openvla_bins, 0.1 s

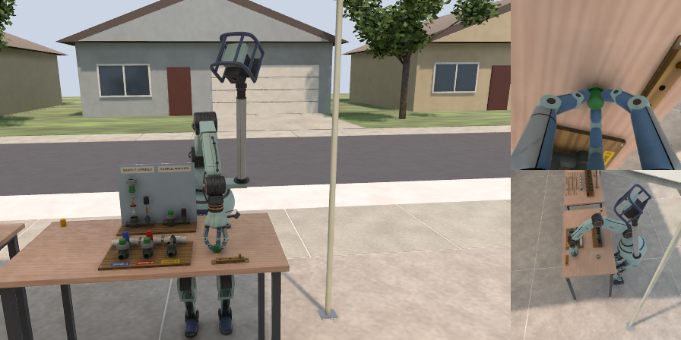R -154 304 1584, 1 97 23, -10 23 -97, 22, tips 0 -19 146, 15 9 147, -17 10 146. Base. Camera 685, -1 -97 -23

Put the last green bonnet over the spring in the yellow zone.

126 124 127 128 128 128 12 128 128 128 128 128 128 128 128 128 128 128 128
